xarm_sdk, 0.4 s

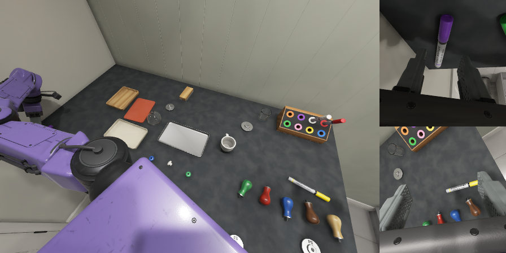R 474 -266 1121, 54 25 -80, 0 -95 -30, 94. L -58 836 884, -50 6 -86, -12 -99 0, 46. Base. Head 40 55. Camera 105 46 1406, 44 37 -82, 64 -77 0
right.set_servo_cartesian([474.4, -265.7, 1120.5, -159.3, -30.8, -11.1])
right.set_gripper_position(850)
left.set_servo_cartesian([-57.9, 836.4, 883.8, 179.8, 30.3, -7.3])
left.set_gripper_position(412)
base.move(0.0, 0.0, 0.0)
head.move(40.0, 55.0)

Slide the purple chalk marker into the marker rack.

right.set_servo_cartesian([474.8, -265.6, 1120.4, -159.4, -30.7, -11.1])
left.set_servo_cartesian([-50.9, 838.5, 846.5, 179.9, 30.5, -5.2])
base.move(0.1, 0.0, 0.0)
